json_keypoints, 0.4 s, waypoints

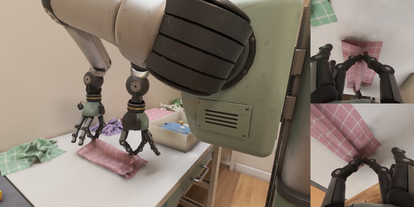R 350 23 65, 4 -1 -100, -64 -77 -2, 0, tips 0 -9 145, 23 77 145, 0 7 147, -23 84 143. L 565 24 65, -5 5 -100, 0 -100 -5, 0, tips 0 11 144, 23 -78 145, 0 -6 146, -23 -78 145. Base. Camera -17 461 352, 54 -82 -19, -83 -55 5
{"right": {"points": [344.6, 23.8, 184.9, 356.2, 30.9, 65.3, 343.5, 15.5, 64.8], "thumb": [0.0, -9.5, 144.9], "index": [23.0, 77.2, 145.1], "middle": [0.0, 7.1, 147.3], "ring": [-23.0, 83.6, 143.3]}, "left": {"points": [571.5, 18.4, 184.6, 565.3, 14.3, 64.4, 565.3, 34.3, 65.4], "thumb": [0.0, 11.5, 144.3], "index": [23.0, -77.8, 145.0], "middle": [0.0, -6.1, 145.9], "ring": [-23.0, -77.7, 145.3]}, "base": [0.0, 0.0, 0.000]}

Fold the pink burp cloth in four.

{"right": {"points": [344.9, 6.5, 161.4, 356.6, 13.4, 41.8, 343.8, -2.1, 41.3], "thumb": [0.0, 6.2, 137.4], "index": [23.0, 77.7, 145.0], "middle": [0.0, -17.9, 133.4], "ring": [-23.0, 89.1, 139.4]}, "left": {"points": [573.1, -1.2, 161.5, 566.9, -3.3, 41.3, 566.9, 16.7, 42.6], "thumb": [0.0, -2.1, 138.4], "index": [23.0, -78.0, 145.3], "middle": [0.0, 15.0, 135.2], "ring": [-23.0, -77.6, 145.4]}, "base": [0.2, 0.1, 0.000]}
